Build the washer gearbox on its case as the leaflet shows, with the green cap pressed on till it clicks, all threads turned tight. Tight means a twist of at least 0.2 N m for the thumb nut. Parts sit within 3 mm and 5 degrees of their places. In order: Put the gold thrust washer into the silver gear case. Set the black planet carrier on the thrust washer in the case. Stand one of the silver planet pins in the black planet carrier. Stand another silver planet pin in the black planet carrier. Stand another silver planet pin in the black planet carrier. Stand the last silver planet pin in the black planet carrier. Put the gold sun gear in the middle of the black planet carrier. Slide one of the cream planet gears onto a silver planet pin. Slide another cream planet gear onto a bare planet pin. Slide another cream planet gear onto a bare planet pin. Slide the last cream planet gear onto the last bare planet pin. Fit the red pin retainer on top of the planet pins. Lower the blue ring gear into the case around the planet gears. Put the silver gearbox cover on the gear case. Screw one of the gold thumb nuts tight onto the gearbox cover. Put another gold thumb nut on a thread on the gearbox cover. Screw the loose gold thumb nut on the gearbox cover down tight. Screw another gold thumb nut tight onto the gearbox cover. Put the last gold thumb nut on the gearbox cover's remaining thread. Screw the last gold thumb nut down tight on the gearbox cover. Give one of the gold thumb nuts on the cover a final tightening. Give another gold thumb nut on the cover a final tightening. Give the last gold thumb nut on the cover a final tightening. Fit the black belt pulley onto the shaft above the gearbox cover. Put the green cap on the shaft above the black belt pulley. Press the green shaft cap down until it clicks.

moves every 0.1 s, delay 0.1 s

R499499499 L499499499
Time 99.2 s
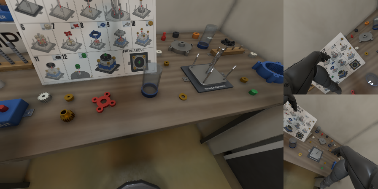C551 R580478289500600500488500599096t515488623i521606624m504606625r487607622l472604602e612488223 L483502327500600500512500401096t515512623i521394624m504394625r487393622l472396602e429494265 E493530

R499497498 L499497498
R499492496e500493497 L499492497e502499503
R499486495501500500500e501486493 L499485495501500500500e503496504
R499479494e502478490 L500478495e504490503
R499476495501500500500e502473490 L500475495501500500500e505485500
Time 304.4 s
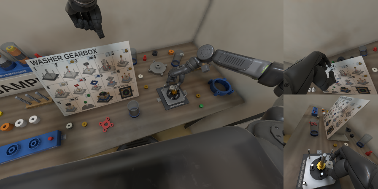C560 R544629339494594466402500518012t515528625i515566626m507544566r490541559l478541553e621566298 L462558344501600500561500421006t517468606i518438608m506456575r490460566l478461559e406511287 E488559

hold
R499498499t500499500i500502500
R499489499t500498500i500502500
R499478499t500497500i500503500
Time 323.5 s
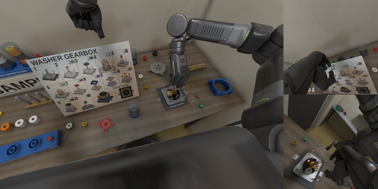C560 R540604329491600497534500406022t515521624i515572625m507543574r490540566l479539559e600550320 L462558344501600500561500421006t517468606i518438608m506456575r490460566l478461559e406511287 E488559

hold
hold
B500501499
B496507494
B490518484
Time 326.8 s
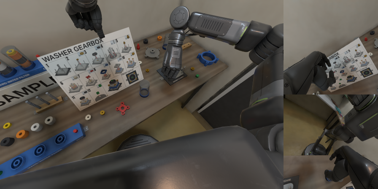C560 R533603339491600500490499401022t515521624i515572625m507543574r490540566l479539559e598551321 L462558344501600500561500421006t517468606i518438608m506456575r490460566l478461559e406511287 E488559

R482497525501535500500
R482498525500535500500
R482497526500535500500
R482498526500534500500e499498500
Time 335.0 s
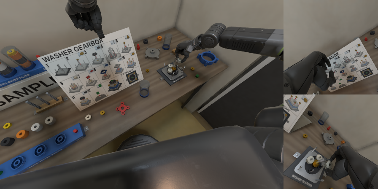C560 R557617381506600504444500583013t514526624i515565625m507544566r490542559l478540553e618543303 L462558344501600500561500421006t517468606i518438608m506456575r490460566l478461559e406511287 E488559

R500510499
R499502499
hold
hold
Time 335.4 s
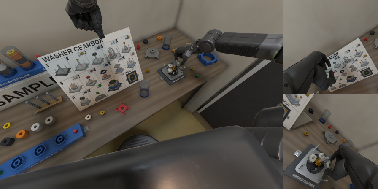C560 R557621380506600504444500583013t514526624i515565625m507544566r490542559l478540553e617545304 L462558344501600500561500421006t517468606i518438608m506456575r490460566l478461559e406511287 E488559

Rt502506499i501495499
hold
R499498499
hold
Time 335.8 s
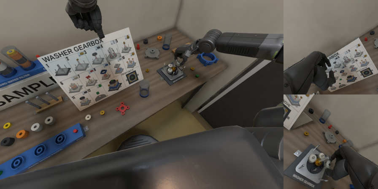C560 R557621380506600504444500583013t515527624i515565625m507544566r490542559l478540553e617545304 L462558344501600500561500421006t517468606i518438608m506456575r490460566l478461559e406511287 E488559

hold
R498500499
R498503499
R499505499
R499505499
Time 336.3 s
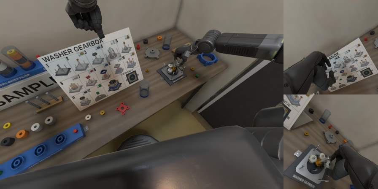C560 R557622381506600504444500583013t515527624i515565625m507544566r490542559l478540553e617545305 L462558344501600500561500421006t517468606i518438608m506456575r490460566l478461559e406511287 E488559

R499505499
R499504499
R499503499
R499500499
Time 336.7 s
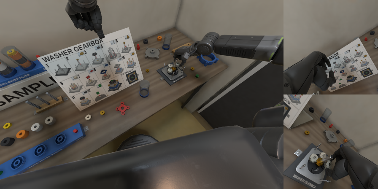C560 R557624381506600504444500583013t515527624i515565625m507544566r490542559l478540553e617546305 L462558344501600500561500421006t517468606i518438608m506456575r490460566l478461559e406511287 E488559

hold
hold
R499502499
R500506499
R500510499
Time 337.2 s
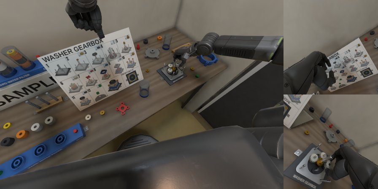C560 R557625381506600504444500583013t515527624i515565625m507544566r490542559l478540553e617546305 L462558344501600500561500421006t517468606i518438608m506456575r490460566l478461559e406511287 E488559

R499510499
R499508499
R499505499
hold
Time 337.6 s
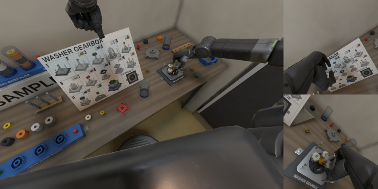C560 R557629381506600504444500583013t515527624i515565625m507544566r490542559l478540553e616548306 L462558344501600500561500421006t517468606i518438608m506456575r490460566l478461559e406511287 E488559

hold
hold
R500499499t500504499i500496499
R500500499t500501500i500499500
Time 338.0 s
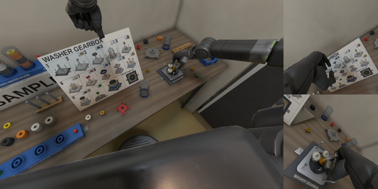C560 R557630381506600504444500583013t515527624i515565625m507544566r490542559l478540553e616548307 L462558344501600500561500421006t517468606i518438608m506456575r490460566l478461559e406511287 E488559

Rt500499500i500501500
R499498499t500499500i500501500
R499488499t500498500i500502500
R499478499t500498500i500502500
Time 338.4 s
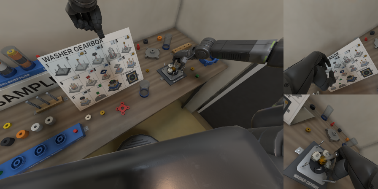C560 R557630381506600504444500583015t515525624i515567625m507544566r490542559l478540553e616548307 L462558344501600500561500421006t517468606i518438608m506456575r490460566l478461559e406511287 E488559

R499467499t500497500i500504500m500500501r500500501l500500501
R499461499i500504500m500500504r500500502l500500502
R499458498m500500506
R499457498m499500505r500500502l500500502
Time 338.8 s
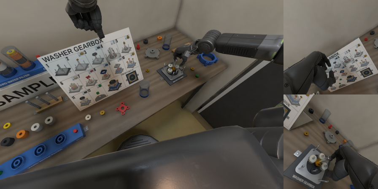C560 R557620381506600504444500583020t515522624i515571625m507543568r490541560l478540554e618545304 L462558344501600500561500421006t517468606i518438608m506456575r490460566l478461559e406511287 E488559

R496459496499499500500m499500504r500500502
R491462494500498500500l500500502e501487496
R477476485500496500500r500500502
R462490476500494500500l500500502
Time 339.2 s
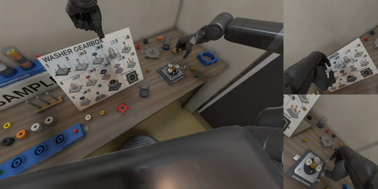C560 R556605380505600504443500582021t515522624i515572625m506543574r490541562l478540557e619542302 L462558344501600500561500421006t517468606i518438608m506456575r490460566l478461559e406511287 E488559

R449501466500492500500r500500502
R442504462500490500500
R438506459500489500500r500499502l501499501e482495520
R437506459500490500500l501499501e475491525
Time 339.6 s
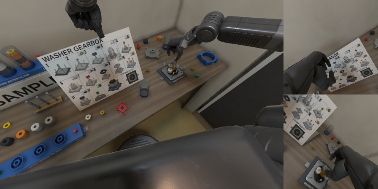C560 R542603371505600505437500577021t515522624i515572625m506543574r490541564l478540558e616539305 L462558344501600500561500421006t517468606i518438608m506456575r490460566l478461559e406511287 E488559

R437506458500490500500
R437506458500490500500
R437506458499489500500
R437505458500489501500e454498531
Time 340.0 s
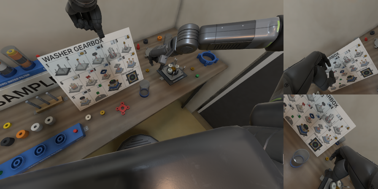C560 R516606353505600505425500567021t515522624i515572625m506543574r490540566l479539559e605537315 L462558344501600500561500421006t517468606i518438608m506456575r490460566l478461559e406511287 E488559

R437506458500489501500
R438507458500490500500
R438511459500490500500
R439515460500490500500e435511522
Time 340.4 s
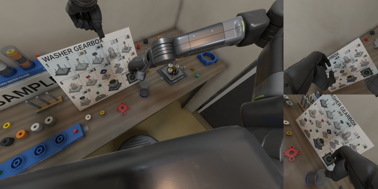C560 R492609337504600505417500555021t515522624i515572625m506543574r490540566l479539559e586537326 L462558344501600500561500421006t517468606i518438608m506456575r490460566l478461559e407511287 E488559

R441520461500490501500e435515517 Le500500500
R441521460500490501500
R442525460500490500500
R440520461501490500500
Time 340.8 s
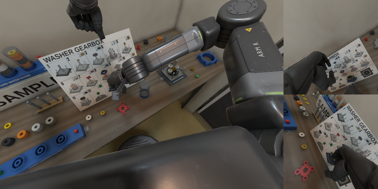C560 R472615324503600506411500545021t515522624i515572625m506543574r490540566l479539559e561544334 L462559344501600500561500421006t517468606i518438608m506456575r490460566l478461559e407512287 E488559

R441522461500490501500e434521495
R442522460500490501500e438525490
R446521463500491501500e447536486
R452518468500492501500e459548484
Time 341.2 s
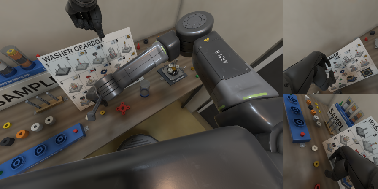C560 R448625307503600506405501532021t515522624i515572625m506543574r490540566l479539559e536551332 L462558344501600500561500421006t517468606i518438608m506456575r490460566l478461559e407511287 E488559

R464514476500494501500e472546484
R475510483501495501500e481536486
R487505490e490521491
hold
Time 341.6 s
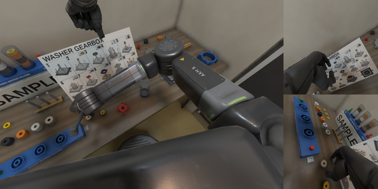C560 R432631296502600506403500523021t515522624i515572625m506543574r490540566l479539559e524567326 L462558344501600500561500421006t517468606i518438608m506456575r490460566l478461559e407511287 E488559

R501499499500500500500
hold
hold
hold
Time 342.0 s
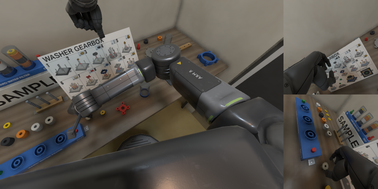C560 R431631296502600507402500522021t515522624i515572625m506543574r490540566l479539559e522569325 L462558344501600500561500421006t517468606i518438608m506456575r490460566l478461559e407511287 E488559

hold
hold
R502500500
R503500500
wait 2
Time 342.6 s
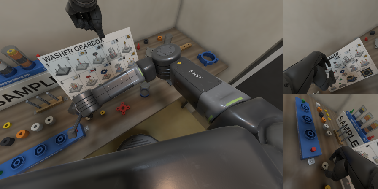C560 R431632296502600507402500522021t515522624i515572625m506543574r490540566l479539559e523569325 L462558344501600500561500421006t517468606i518438608m506456575r490460566l478461559e407511287 E488559

hold
R501503499e502507499
R501508499e503515497
R501513499e505523495
R501514499e505527493
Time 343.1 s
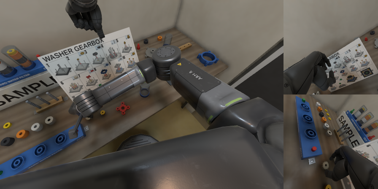C560 R431633296502600507402500522021t515522624i515572625m506543574r490540566l479539559e523572325 L462558344501600500561500421006t517468606i518438608m506456575r490460566l478461559e407511287 E488559

R501513499e505525493
R501511500e504519494
R501506500e503511496
Re501505498
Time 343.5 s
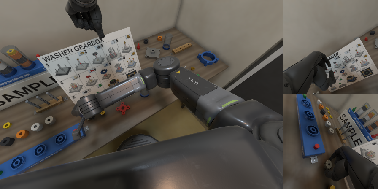C560 R431638296502600507402500522021t515522624i515572625m506543574r490540566l479539559e525581322 L462558344501600500561500421006t517468606i518438608m506456575r490460566l478461559e407511287 E488559

hold
hold
Rt501505500i500495500
Re502505498
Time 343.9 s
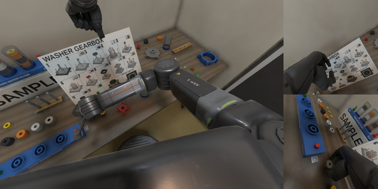C560 R431639296502600507402500522021t515522624i515572625m506543574r490540566l479539559e525582322 L462558344501600500561500421006t517468606i518438608m506456575r490460566l478461559e407511287 E488559

Rt500505500i499495500
Rt500504500i500495500
Rt500504500i500494500
Rt500502499i500496499
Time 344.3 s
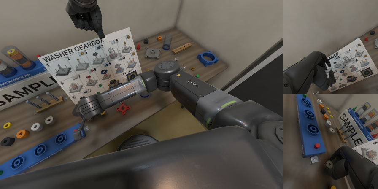C560 R431639296502600507402500522013t515527625i515567626m506543574r490540566l479539559e526584321 L462558344501600500561500421006t517468606i518438608m506456575r490460566l478461559e407511287 E488559

Rt501505498i501494498m500500497r500500497l500500498
Ri501495498
Rt501508499i501494499m500500497r500500497l501500497
Rt500508499m500500497r500500497
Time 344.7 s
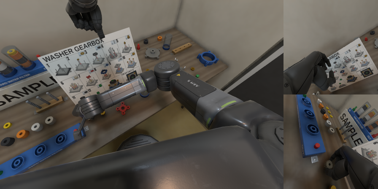C560 R431639296502600507402500522013t515527624i516566625m506543571r490540563l479539558e526584321 L462558344501600500561500421006t517468606i518438608m506456575r490460566l478461559e407511287 E488559

Rm500500497l500500498
hold
Rt501506499m500501498r499501498l500501498
R501498499
R502490500e503504500
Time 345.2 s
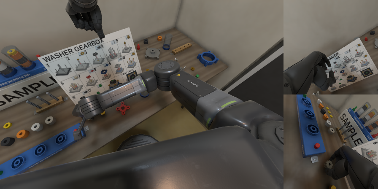C560 R431639296502600507402500522012t515528624i515567626m506543568r491540561l479539555e526584321 L462558344501600500561500421006t517468606i518438608m506456575r490460566l478461559e407511287 E488559

R506481502500502500500
R516476508500508500500
R528475515500515501500
R542476523500522500500
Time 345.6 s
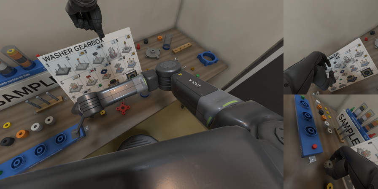C560 R434634297502600507403500526013t515528625i515566626m506544567r490541559l479540554e528583322 L462558344501600500561500421006t517468606i518438608m506456575r490460566l478461559e407511287 E488559

R551476528500526500500
R557476532500529500500e539493511
R559476533500531500500e540492510
R559474534500531499500e539491508
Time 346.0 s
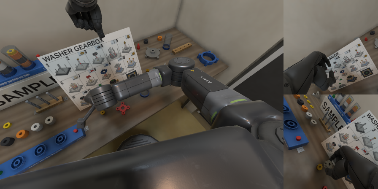C560 R451625307503600506416500555013t515528625i515566626m506544567r490541559l479540554e541582326 L462558344501600500561500421006t517468606i518438608m506456575r490460566l478461559e407511287 E488559

R559474533500531499500e538491505
R559475533500531499500e538490504
R560475533500532499500e538489502
R560477534500532499500e539478504
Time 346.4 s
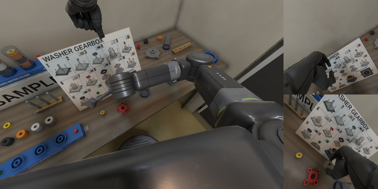C560 R470617319505600504441500580013t515528625i515566626m506544567r490541559l479540554e556579329 L462558344501600500561500421006t517468606i518438608m506456575r490460566l478461559e407511287 E488559

R560479534500532499500e540461505
R561484535500532499500e543447504
R561488535500532499500e542447499
R562491536500533499500e542452494
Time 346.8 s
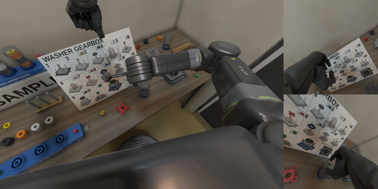C560 R495608334506600501483500599013t515528625i515566626m506544567r490541559l479540554e572567331 L462558344501600500561500421006t517468606i518438608m506456575r490460566l478461559e407511287 E488559

R562491535500533499500e539469489
R562491535500533500500e537477486
R562491534500532500500e535481484
R562492535500533499500e531485485
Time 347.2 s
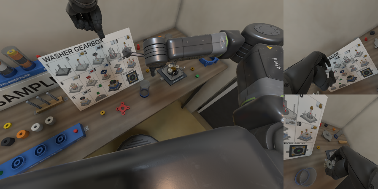C560 R518605348506600498526500596013t515528625i515566626m506544567r490541559l479540554e588553327 L462558344501600500561500421006t517468606i518438608m506456575r490460566l478461559e407511287 E488559

R561490535500533499500e525491486
R558492533500531499500e519490488
R554492531500529499500e517489489
R546498526501524499500e511491492
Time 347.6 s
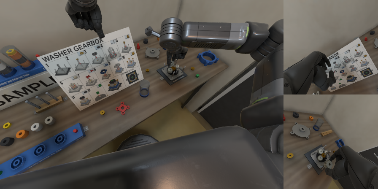C560 R541602361505600495564501577013t515528625i515566626m506544567r490541559l479540554e598548322 L462558344501600500561500421006t517468606i518438608m506456575r490460566l478461559e406511287 E488559

R534506519501518500500e507501495
R519516510501510500500t502507498i500493498m500500499
R508527503500505499500
R501532500500501499500
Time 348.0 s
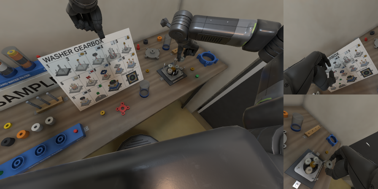C560 R555604370503600494581500559013t515528625i515566626m506544567r490541559l479540554e601548319 L462558344501600500561500421006t517468606i518438608m506456575r490460566l478461559e406511287 E488559

R499533499
R499529499
R499525498
R499514499
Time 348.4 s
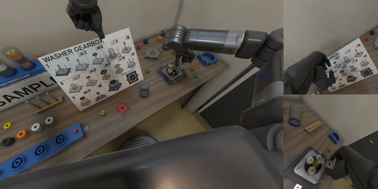C560 R556617370504600494582500557013t516528624i515566625m506544566r490541559l479540554e600553320 L462558344501600500561500421006t517468606i518438608m506456575r490460566l478461559e406511287 E488559

R499506499
Rt500506499
hold
hold
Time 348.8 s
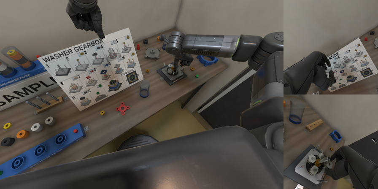C560 R556621370504600494582500557013t516527624i515566625m506544566r490541559l479540554e600555320 L462558344501600500561500421006t517468606i518438608m506456575r490460566l478461559e406511287 E488559

hold
R499498499
R498498498
hold
R498498498
